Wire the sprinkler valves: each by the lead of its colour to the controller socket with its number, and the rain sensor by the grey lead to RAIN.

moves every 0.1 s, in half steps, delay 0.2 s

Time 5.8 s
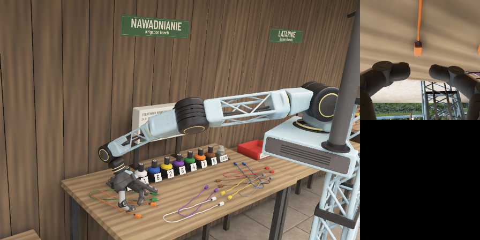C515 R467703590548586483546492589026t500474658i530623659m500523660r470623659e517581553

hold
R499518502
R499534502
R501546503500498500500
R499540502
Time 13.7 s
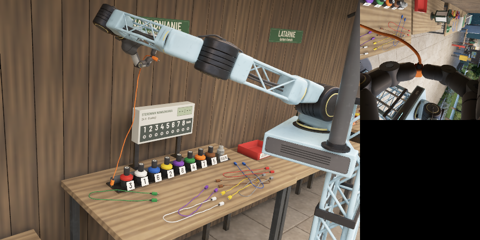C515 R475538623557551564540414533007t500483658i530605672m500513660r470607671e532525518

R584528554513496509500
R584532554513496509500
R583536553512496511500
R581540552512496511500
R581542552512496511500
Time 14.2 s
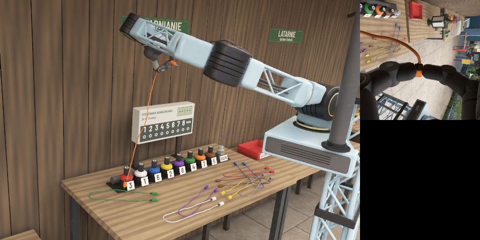C515 R496544637552549570546415525007t500483658i530605672m500513660r470607671e538528505

R582544550511496513500e513528471
R577548550510496515500
R576552549509496514500
R576556549509496514500
R571560549508496515500
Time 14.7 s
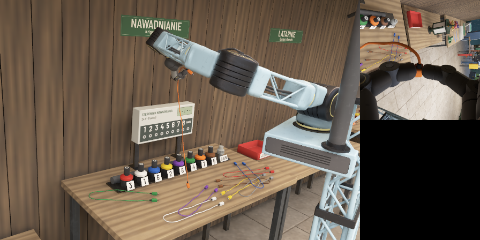C515 R515555650544548576555419519007t500483658i530605672m500513660r470607671e542533498

R566564551508496515500
R559568554508496515500
R553574558507496517500
R546584563506494519500
R538594568505494521500
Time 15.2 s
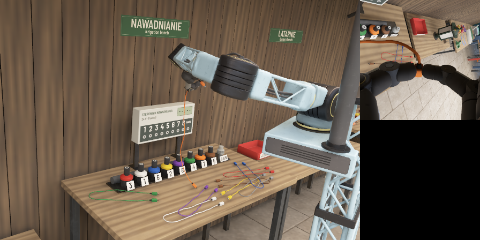C515 R531570663536548580564425516007t500483658i530605672m500513660r470607671e541535499

R530604575504494522500
R521610579505492525500
R515606578503492524500
R515596574501492523500
R511584569499494522500
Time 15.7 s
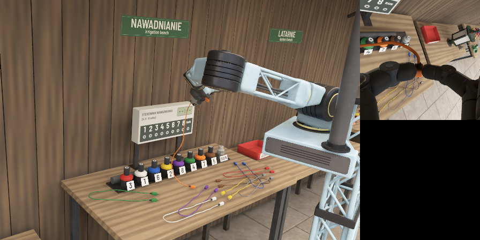C515 R539595681523550583576437517007t500483658i530605672m500513660r470607671e532529516

R512574563500494521500
R513566557500494518500
R512564554500494518500e497420650
R510564558500494518500e496444648
R509566559499494520500e494470642
